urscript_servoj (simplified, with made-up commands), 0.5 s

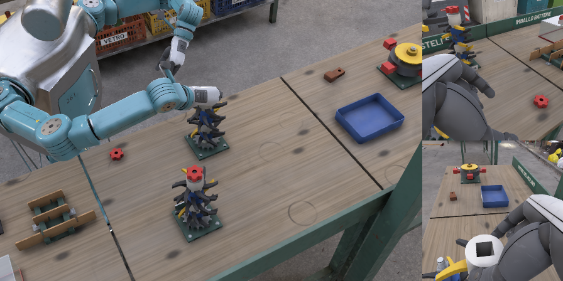R joints 118 23 -86 65 -64 56 -148, 636 -6 318, -24 58 -78, 93 38 0, 27, tips 15 17 124, 15 73 125, 6 45 63. L joints 89 57 -61 112 122 -68 13, 419 122 225, -49 -38 -78, -61 79 0, 38, tips 15 -10 124, 15 -83 125, 6 -43 74. Torso joints 207. Base. Camera 1002 -874 1274, -24 59 -77, 93 37 0
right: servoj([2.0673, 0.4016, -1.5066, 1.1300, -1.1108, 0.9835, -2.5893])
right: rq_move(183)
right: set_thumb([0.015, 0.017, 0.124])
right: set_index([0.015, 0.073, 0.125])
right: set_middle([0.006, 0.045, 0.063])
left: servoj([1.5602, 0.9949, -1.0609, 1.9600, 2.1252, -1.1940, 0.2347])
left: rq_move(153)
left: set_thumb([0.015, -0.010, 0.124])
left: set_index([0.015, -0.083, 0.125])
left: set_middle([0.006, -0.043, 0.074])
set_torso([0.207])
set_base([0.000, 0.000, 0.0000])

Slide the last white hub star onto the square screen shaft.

right: servoj([2.0870, 0.3511, -1.5299, 1.1868, -1.1566, 0.9299, -2.4738])
right: rq_move(224)
right: set_thumb([0.018, 0.038, 0.120])
right: set_index([0.017, 0.055, 0.120])
left: rq_move(152)
left: set_middle([0.006, -0.043, 0.073])
set_base([0.000, 0.000, 0.0001])
